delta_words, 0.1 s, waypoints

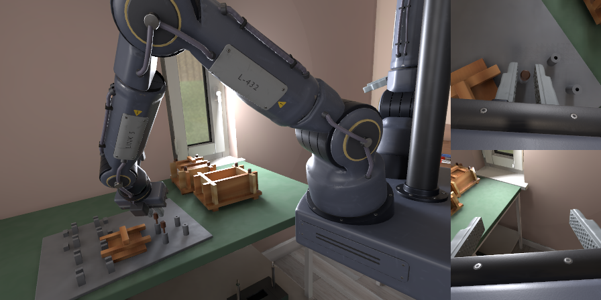R 545 31 956, -75 36 56, 57 -8 82, 110. L -215 303 604, 3 78 62, 100 0 -5, 20. Base. Camera 376, -2 24 97, 100 8 0

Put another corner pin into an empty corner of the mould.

R right 1 L near 1 tipaway 0 close 20 B500500500
